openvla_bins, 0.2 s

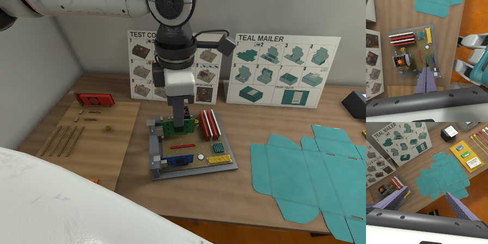R 320 5 178, 15 28 95, 71 64 -29, 128. L -12 -4 407, 0 64 77, 13 76 -63, 1. Base. Camera 529, 0 -64 -77

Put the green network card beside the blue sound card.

128 128 128 128 128 128 255 130 147 148 128 128 128 1 128 128 128
